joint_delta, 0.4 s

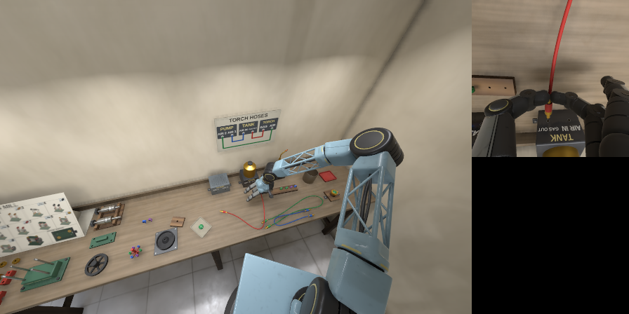R joints 19 68 46 111 -85 35 -37, 646 218 865, 8 12 -99, -49 87 7, 0, tips 0 -13 159, 30 101 173, 0 9 162, -30 101 173. Torso joints 675. Base. Head 15 45. Camera 19 226 1829, 68 19 -71, 27 -96 0

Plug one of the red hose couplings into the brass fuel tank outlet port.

R488531495449510503457500t500506496i500511493m500491494r500510493 B500500500
